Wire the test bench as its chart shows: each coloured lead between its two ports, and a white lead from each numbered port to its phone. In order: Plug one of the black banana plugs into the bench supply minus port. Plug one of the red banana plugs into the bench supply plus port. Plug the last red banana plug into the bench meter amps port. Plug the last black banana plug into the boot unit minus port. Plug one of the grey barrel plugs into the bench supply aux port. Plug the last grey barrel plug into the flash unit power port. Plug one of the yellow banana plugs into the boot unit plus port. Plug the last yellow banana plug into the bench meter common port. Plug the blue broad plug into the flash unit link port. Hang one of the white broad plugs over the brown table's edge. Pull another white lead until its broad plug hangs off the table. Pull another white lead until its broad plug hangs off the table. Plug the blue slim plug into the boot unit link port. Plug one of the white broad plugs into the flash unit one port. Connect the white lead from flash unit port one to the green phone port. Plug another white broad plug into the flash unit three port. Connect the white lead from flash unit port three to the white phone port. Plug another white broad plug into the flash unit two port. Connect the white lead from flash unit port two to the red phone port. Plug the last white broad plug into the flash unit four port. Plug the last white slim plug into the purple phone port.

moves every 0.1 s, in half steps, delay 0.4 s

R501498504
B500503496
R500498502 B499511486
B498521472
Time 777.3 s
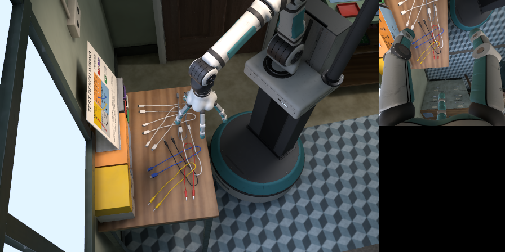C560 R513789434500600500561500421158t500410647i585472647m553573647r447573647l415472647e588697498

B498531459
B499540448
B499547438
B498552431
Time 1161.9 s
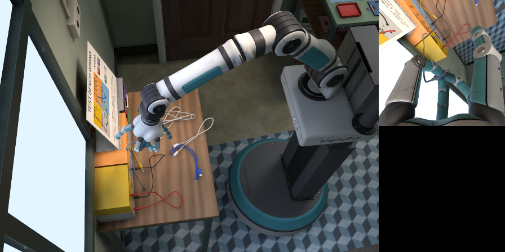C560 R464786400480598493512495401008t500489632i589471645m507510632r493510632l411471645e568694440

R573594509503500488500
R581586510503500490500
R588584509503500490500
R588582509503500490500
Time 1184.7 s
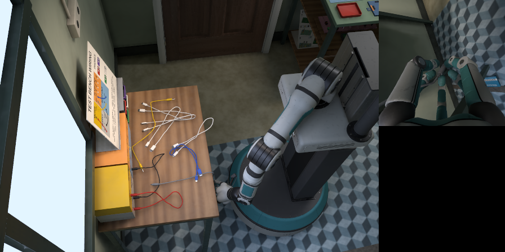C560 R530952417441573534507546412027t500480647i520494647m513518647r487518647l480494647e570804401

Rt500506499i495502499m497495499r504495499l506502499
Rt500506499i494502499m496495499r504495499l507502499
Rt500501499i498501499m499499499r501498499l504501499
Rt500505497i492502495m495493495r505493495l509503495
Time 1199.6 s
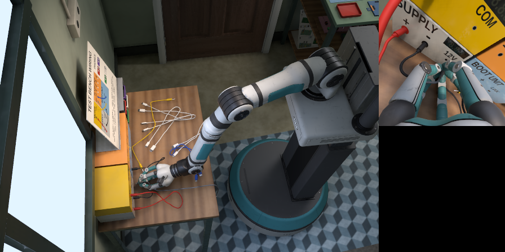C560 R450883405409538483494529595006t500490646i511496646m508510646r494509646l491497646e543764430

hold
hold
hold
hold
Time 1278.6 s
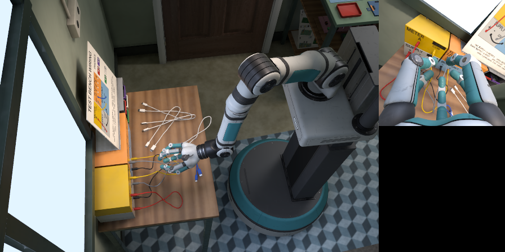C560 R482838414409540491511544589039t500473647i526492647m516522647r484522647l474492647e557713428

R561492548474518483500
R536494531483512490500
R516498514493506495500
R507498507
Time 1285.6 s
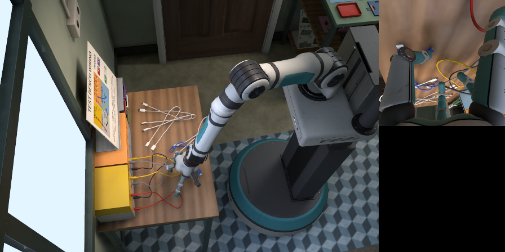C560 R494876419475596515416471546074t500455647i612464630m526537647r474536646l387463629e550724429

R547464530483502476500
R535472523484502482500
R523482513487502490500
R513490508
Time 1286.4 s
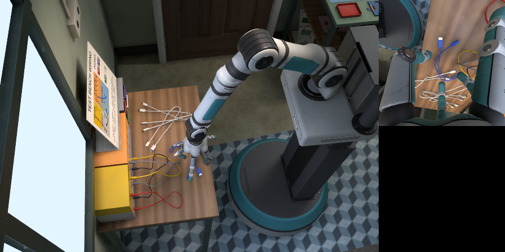C560 R509861427499600500412499548074t500455647i612464630m526537647r474536646l387463629e555709441

R502498502
Rt500502499i501500499m499499500r501499500
R502498498500490500500t500505495m497496496r503496496
R506498497500478500500t500508491m495493491r505494492
R511500491500458500500t500510489i502499498m494492489r506492489
R514502486500438500500t500510491m494492490r506492490
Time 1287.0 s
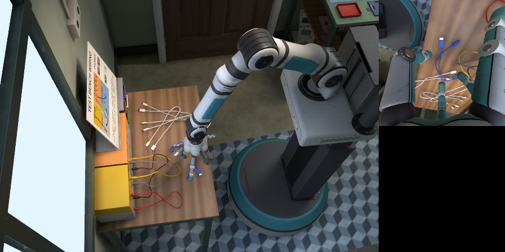C560 R509861427500600500412500548074t500455647i612464630m526537647r474536646l387463629e555708441

R517508480500424500500t500510494m494492494r506491493
R519518480498420500500t500507497m497495497r503495497
R516536486498436500500m499498499
R509552491500460500500t500503500m498497500r502497500
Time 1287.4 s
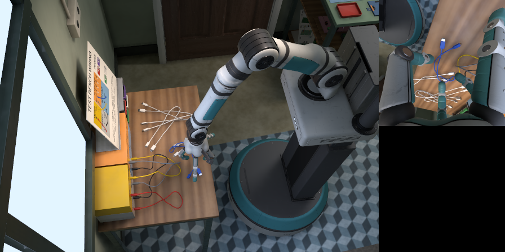C560 R510862426501600500403500526054t500465637i611464631m520528637r479529637l387463629e555708440

R504562497500480500500t500497503m497496498r502497498l501500501
R504562500t500492504m499499500r501499500l500501500
R504550502500500502500t500496500m499499500r501499500l500501500
R502534502t500503498l499500499
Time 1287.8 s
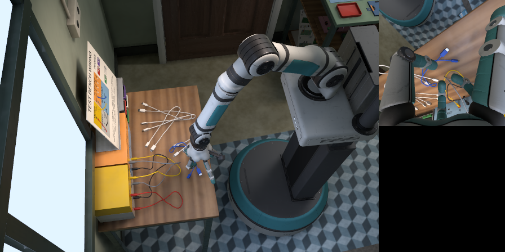C560 R513866422501600500402501478040t500473632i612463630m517523633r483523633l387463629e554711437

R502518502t500507496m499498499r501499499l499499498
Rt500511494i498501502m496495496r504495496l500499500
Rt500503500i501500499m500500499r500499500l498499498
Rt500500501i501500499m501501501r499501501
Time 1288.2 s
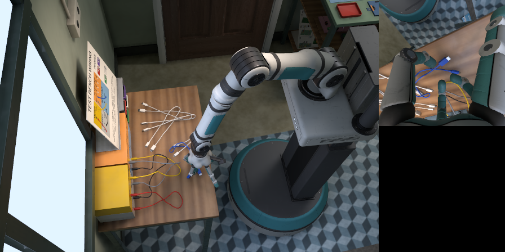C560 R514879421501600500405501470040t500468635i612463630m515521633r485521632l389464631e549722434

Rl497499497
Ri502499498l497499497
hold
hold
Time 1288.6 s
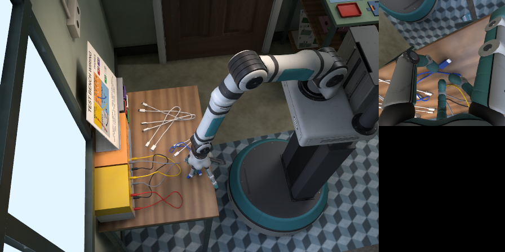C560 R514882421500600500405500470028t500478630i611464631m513518630r487518630l390464632e548724434

R500510500i501500499
R500522500498500500500
R500530500
R500532500
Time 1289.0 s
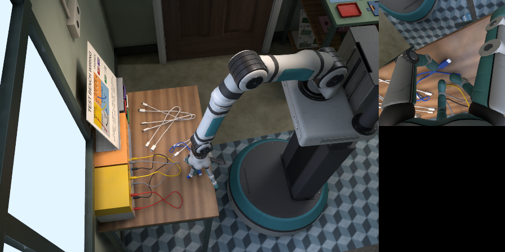C560 R514882421500600500405500470034t500475632i613463629m515520632r485520632l389464631e548724434

R502526500
R502520502
R502514502
R502512502
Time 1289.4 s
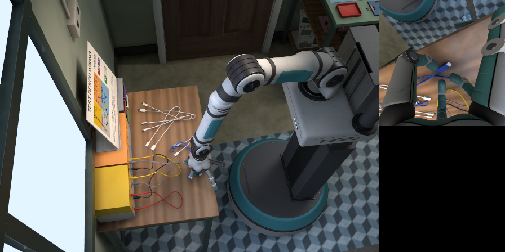C560 R513887421501600500405500470034t500475632i613464629m515520633r485520632l389464631e547728434

hold
hold
hold
Rr500501502
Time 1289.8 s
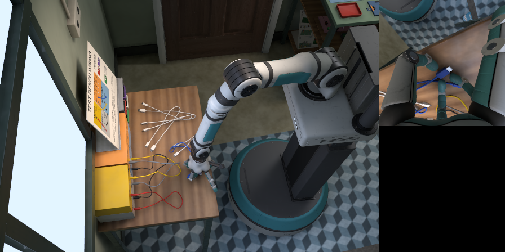C560 R513892421500600500405500470034t500475632i613463629m515520633r485520632l389464631e545733433

R504500502500498500500t500501500m499499500
Rt500505500m497496500r502498501
Rr503497501
Rt500505500m497496500
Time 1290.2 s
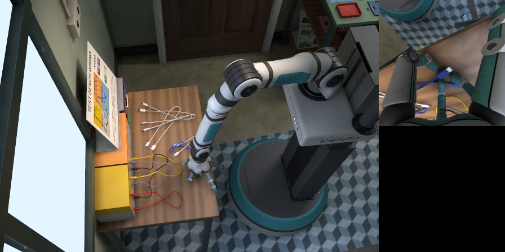C560 R513892421500600500405500470033t500475632i613463629m515520633r485520631l389464631e545733433

Rt500504500m497496500r503497500
Rt500504500m497496500r500501500
Rt500504500m497496500
Rt500504500m497496500
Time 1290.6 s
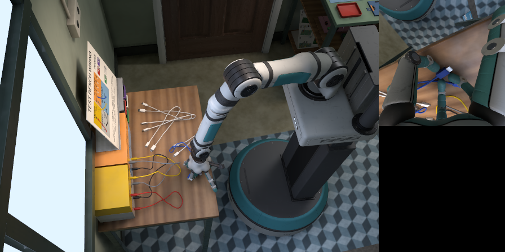C560 R513892421500600500405500469026t500480632i613463629m512516633r486518632l389464631e545733433

Rt500501500m500499500
Rt500504497i498501502m497496497r503497499l500500499
Rt500509493i495502505m494492493r506492496l503501502
Rt500513490i494502505m492489490r508489493l505502505
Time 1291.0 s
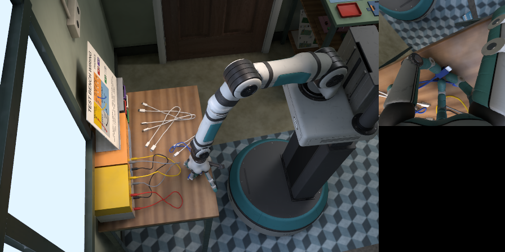C560 R513892421500600500405500469020t500484633i613463629m509513633r487518632l389464630e545733433

Ri494502505m493488490l506502505
Ri494502505m493488490l505502504
Ri494502505l506502505
Ri494502505
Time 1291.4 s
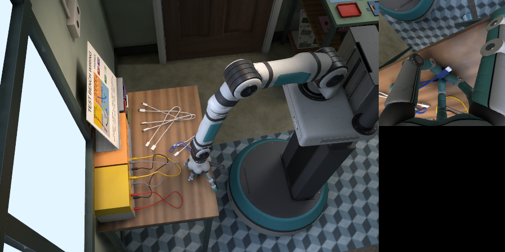C560 R513892421500600500405500469017t500486632i610465632m508513633r489515631l393465634e545733433

Rt500512490i494502505l506502504
hold
R502488502
R500472502498496502500
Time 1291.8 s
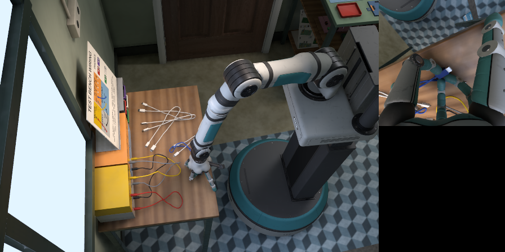C560 R513892421500600500405500469016t500486632i606466635m506514633r488514631l394466635e545733433

R495446505498484502500
R491420511500474500500t500509493i499500501m497489493r505495496l498499499
R488406517500468500500
R485402520500466500500t500511492m496489492r506494495
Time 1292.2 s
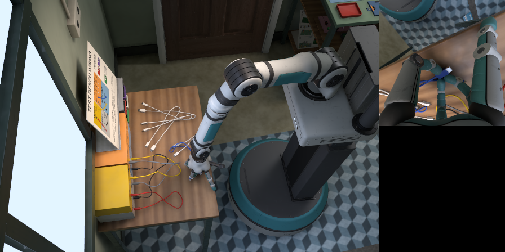C560 R513890421500600500405500469016t500486632i601468639m506514633r488514631l401468641e545732433

R479400526500468500500t500512491m495488491r507493494
R474398533500472500500m495487490r507492493
R471396539500476502500
R467398542500478502500
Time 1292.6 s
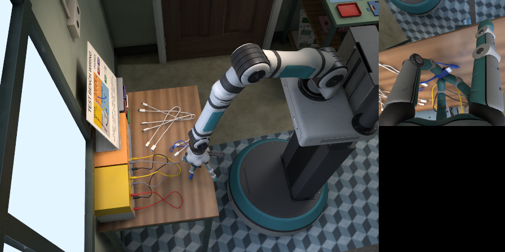C560 R510870424500600499415499448016t500486632i599468641m506514633r488514631l402468642e551715438

R467400542500478504500
R465400542500480504500
R465402540501480504500t500511491m496488491r506493494
R465408538501482506500m495487491r507492493
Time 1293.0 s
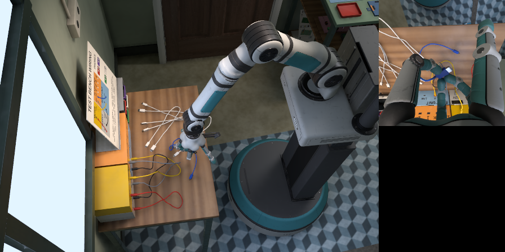C560 R504848431498600499427498432016t500486632i599468641m506514633r488514631l402468641e559701446

R466414534501482508500t500512490m495487490
R466418532501484508500t500509493m497489493r505494495
R466420532501484508500t500509494r505495496
R466422532503484508500t500509493r505494495
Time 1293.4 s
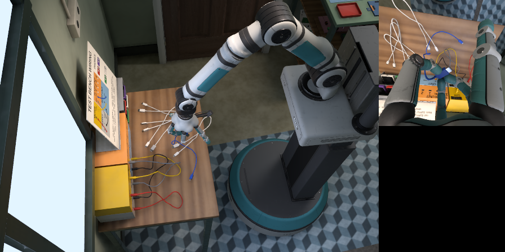C560 R496830439495600498437496423016t500486632i599468641m506514633r488514631l402468641e566693452

R464422530503484508500t500510492m496488492r506493494
R464420528503484508500m496489492r506494494
R465420526503484508500t500509493m497490493r505495495
R469418524503482508500
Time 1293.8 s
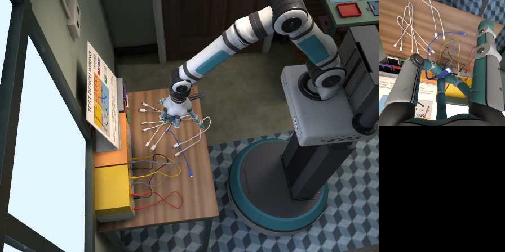C560 R487810446489599498449492414016t500486632i599468641m506514633r488514632l402468641e575685457

R473420519503484508500
R476420515503484508500
R481422510503484508500
R485424506503486506500
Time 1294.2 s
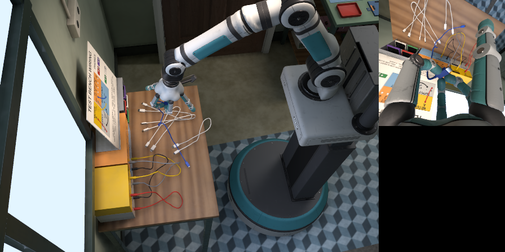C560 R479793451483598498461491408016t500486632i599468641m506514633r488514632l402468641e579682459

R488424502503486506500
R488422501503484506500
R490422501503484504500
R490422499503486504500
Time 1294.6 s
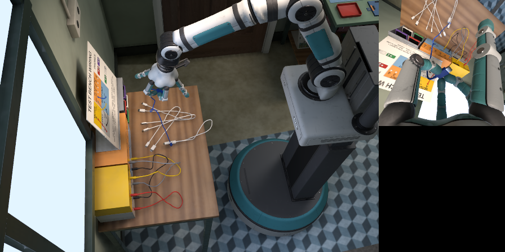C560 R474778453478597498471491405016t500486632i599468641m506514633r488514632l402468641e583680460

R490422499503486506500
R492424499503486506500
R494438501503488506500
R494456501503492504500
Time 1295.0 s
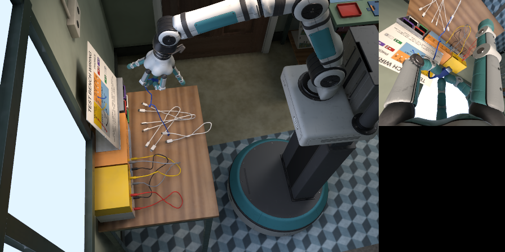C560 R471761453474597498483493402016t500486632i599468641m506514633r489515632l402468641e587678460

R498476502
hold
hold
hold
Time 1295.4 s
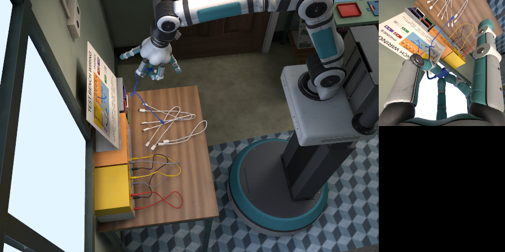C560 R469746453470595498493496400016t500486632i599468641m506514633r489515632l402468641e589677460

hold
hold
hold
R504498502
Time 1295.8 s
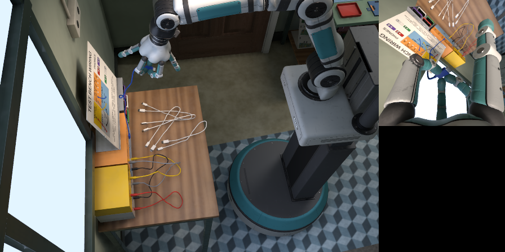C560 R469745453470595498493496400016t500486632i599468641m506514633r489515632l402468641e589677460

hold
Rt500508494r504494495
hold
hold
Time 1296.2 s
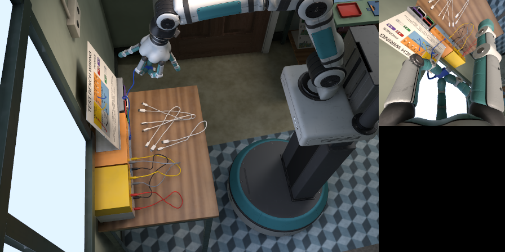C560 R469745453470595498493496400016t500486632i599468641m506514633r489515632l402468641e589677460

hold
hold
hold
hold
